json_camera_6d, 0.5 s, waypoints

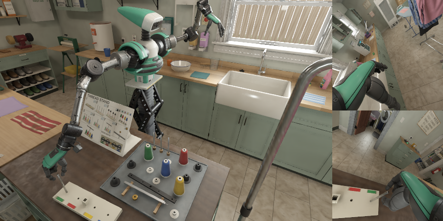R -483 293 802, -5 87 49, -73 30 -61, 11, tips 15 29 124, 15 64 126, 6 44 72, -9 39 64, -21 38 58. L 338 -546 1289, 0 84 54, -91 -23 35, 96, tips 15 12 123, 21 -106 124, 4 -106 125, -13 -107 122, -28 -104 102. Base. Camera 826, 1 -84 -53
{"right": {"position": [-0.483, 0.293, 0.802], "rotation": [0.678, 0.386, -0.625, -0.733, 0.300, -0.610], "gripper": 0.011, "thumb": [0.015, 0.029, 0.124], "index": [0.015, 0.064, 0.126], "middle": [0.006, 0.044, 0.072], "ring": [-0.009, 0.039, 0.064], "little": [-0.021, 0.038, 0.058]}, "left": {"position": [0.338, -0.546, 1.289], "rotation": [-0.416, 0.489, -0.767, -0.909, -0.227, 0.349], "gripper": 0.096, "thumb": [0.015, 0.012, 0.123], "index": [0.021, -0.106, 0.124], "middle": [0.004, -0.106, 0.125], "ring": [-0.013, -0.107, 0.122], "little": [-0.028, -0.104, 0.102]}, "base": [0.000, 0.000, 0.000]}

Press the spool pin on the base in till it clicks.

{"right": {"position": [-0.472, 0.304, 0.801], "rotation": [0.678, 0.386, -0.625, -0.733, 0.300, -0.610], "gripper": 0.010, "thumb": [0.014, 0.029, 0.124], "index": [0.015, 0.064, 0.126], "middle": [0.006, 0.043, 0.074], "ring": [-0.010, 0.040, 0.066], "little": [-0.021, 0.039, 0.060]}, "left": {"position": [0.338, -0.546, 1.289], "rotation": [-0.416, 0.489, -0.767, -0.909, -0.227, 0.349], "gripper": 0.096, "thumb": [0.015, 0.012, 0.123], "index": [0.021, -0.106, 0.124], "middle": [0.004, -0.106, 0.125], "ring": [-0.013, -0.107, 0.122], "little": [-0.028, -0.104, 0.102]}, "base": [0.000, 0.000, 0.000]}
